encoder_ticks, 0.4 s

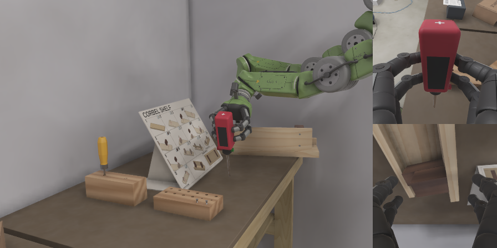R joints 12 24 23 54 145 113 40, 638 -302 154, 16 0 -99, -3 100 0, 112, tips 18 -64 147, 18 64 147, -18 64 147, -18 -64 147. L joints -21 -13 65 39 67 142 -41, 470 261 212, -3 86 -52, 100 6 4, 34, tips 17 28 142, 18 -22 141, -18 -22 140, -18 28 144. Torso joints 829. Base. Camera 102 1188 420, 47 -87 -17, -88 -47 -4
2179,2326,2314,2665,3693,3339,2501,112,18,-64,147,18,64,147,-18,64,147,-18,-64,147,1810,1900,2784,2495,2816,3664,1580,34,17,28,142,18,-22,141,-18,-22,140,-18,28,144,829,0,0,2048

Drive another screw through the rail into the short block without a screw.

2178,2328,2310,2667,3700,3328,2506,112,18,-64,147,18,64,146,-18,64,147,-18,-64,147,1912,1976,2695,2454,2747,3507,1616,19,19,-25,108,17,37,90,-19,36,92,-19,-38,85,829,0,0,2048
